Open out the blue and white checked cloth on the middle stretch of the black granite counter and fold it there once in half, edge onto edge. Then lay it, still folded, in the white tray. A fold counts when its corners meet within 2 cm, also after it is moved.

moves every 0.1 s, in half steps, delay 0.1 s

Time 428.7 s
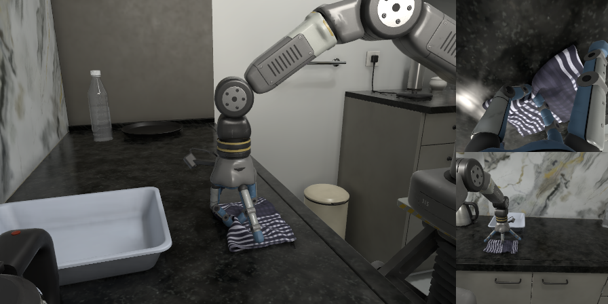C516 R502573394500600500592500539006t500491623i596500609m500510623r404500609e562483395

Rt500505500
Rt500506500
Rt500506499
hold
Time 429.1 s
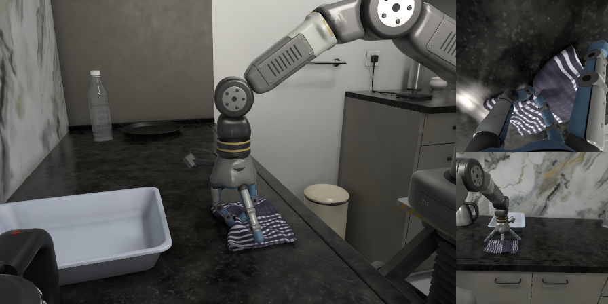C516 R502573394500600500592500539004t500495624i596500609m500513623r404500609e562483395

Rt500506496i499500501m500492497r501500500
Rt500510493i497500503m500485493r503500503
R502498501t500512491i494500505m500481490r506500505
R502492501t500512492i493500505r506500505
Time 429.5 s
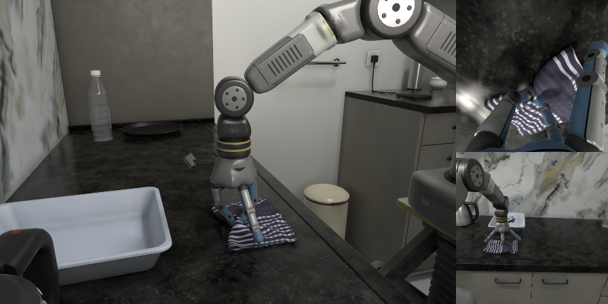C516 R502573394500600500592500539002t500497624i595500609m500513623r406500611e562483395

R498484499i494500504m500483491r506500505
R480482495i495500504r505500504
R461482491i494500504
R451482487
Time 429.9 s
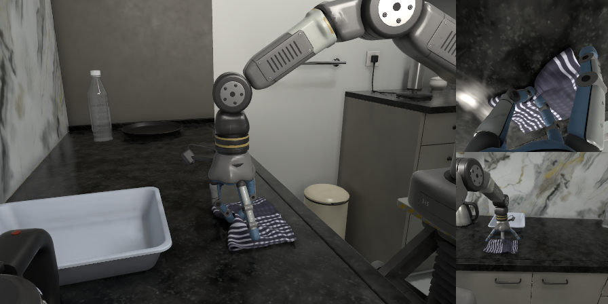C516 R500570393500600500592500539002t500497623i588500615m500512623r413500616e561483395

R448476486i495500503r502500501
R450470487i495500503
R452464485501500504500i495500503
R456462487500500513500
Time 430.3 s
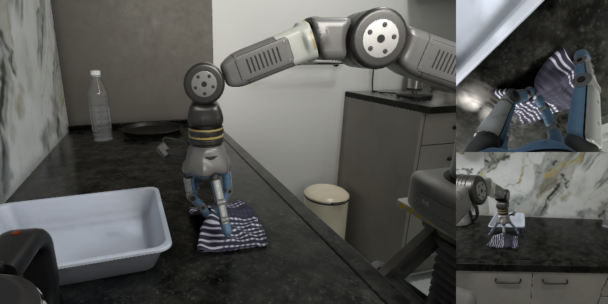C516 R489566390500600500592500539002t500497623i582500619m500512623r417500619e556496393

R456462487498500523500i498500501
R454468486496500528500
R452474485496500528500
R453482488497500527500
